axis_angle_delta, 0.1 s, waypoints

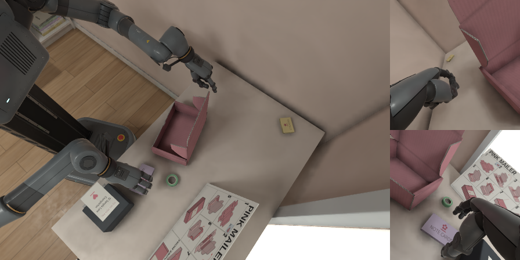R 493 -164 65, 0 0 -100, 99 -12 0, 78, tips 17 -1 124, 28 94 125, 6 94 125, -17 94 121. L 628 261 101, 5 0 -100, -100 8 -5, 0, tips 35 -77 94, 30 -110 120, 6 -40 65, -13 -37 60. Base. Camera 724 -257 878, -8 37 -92, 97 25 1

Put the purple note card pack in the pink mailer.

right position: 0.2 0.8 -2.1; gripper: 7.9; thumb: 0.0 0.0 0.0; index: 0.0 0.0 0.0; middle: 0.0 0.0 0.0; ring: 0.0 0.0 0.0
left position: -0.1 0.0 0.0; rotation: 0.34 -0.92 0.19 0.3; thumb: 0.1 0.0 0.0; index: 0.0 0.0 0.0; middle: 0.0 0.1 0.0; ring: 0.0 0.0 0.0
base: 0.0 0.0 0.0
